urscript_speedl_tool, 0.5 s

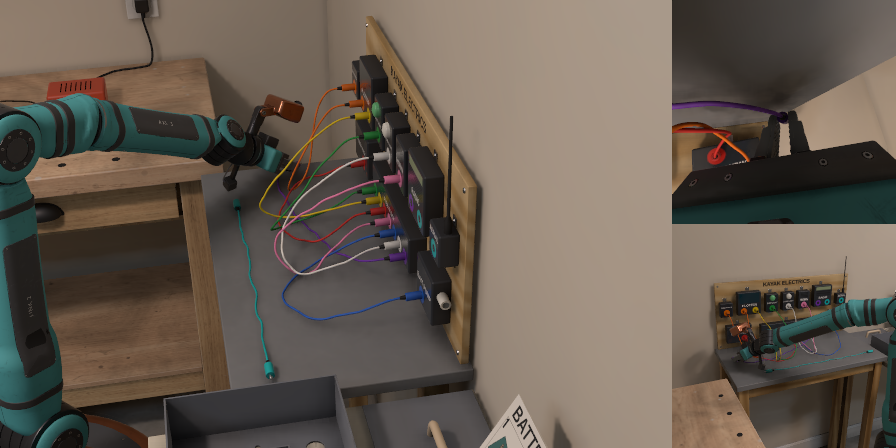R -133 1058 1978, 58 58 57, -70 0 72, 14. Camera 1088, -2 52 85, 100 3 0

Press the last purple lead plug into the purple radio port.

speedl(in_tool([0.089, -0.029, -0.200, 0.00, 0.23, 0.00]), a=5)
rq_move(254)
